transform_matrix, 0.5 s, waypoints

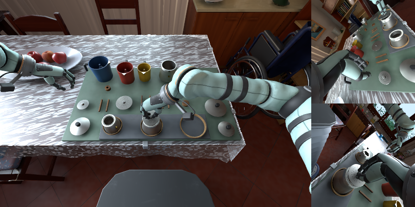R 368 18 880, -1 6 -100, -2 100 6, 4, tips 13 30 105, 18 48 106, 3 46 105. L 472 339 919, -1 0 -100, -50 87 0, 15, tips 13 -25 105, 18 -53 105, 3 -53 106. Head 0 49. Camera 154 1 1318, 52 0 -85, 0 -100 0
right matrix: -1.000 -0.025 -0.006 0.368 -0.025 0.998 0.056 0.018 0.004 0.056 -0.998 0.880; gripper: 0.004; thumb: 0.013 0.030 0.105; index: 0.018 0.048 0.106; middle: 0.003 0.046 0.105
left matrix: -0.867 -0.498 -0.005 0.472 -0.498 0.867 0.000 0.339 0.004 0.003 -1.000 0.919; gripper: 0.015; thumb: 0.013 -0.025 0.105; index: 0.018 -0.053 0.105; middle: 0.003 -0.053 0.106
head: 0.001 0.856

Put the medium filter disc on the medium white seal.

right matrix: -1.000 -0.023 -0.020 0.368 -0.024 0.999 0.043 0.018 0.019 0.044 -0.999 0.873; gripper: 0.000; thumb: 0.015 0.036 0.103; index: 0.017 0.042 0.104; middle: 0.004 0.045 0.104
left matrix: -0.867 -0.499 -0.005 0.471 -0.499 0.867 0.000 0.339 0.005 0.003 -1.000 0.919; gripper: 0.016; middle: 0.003 -0.054 0.106
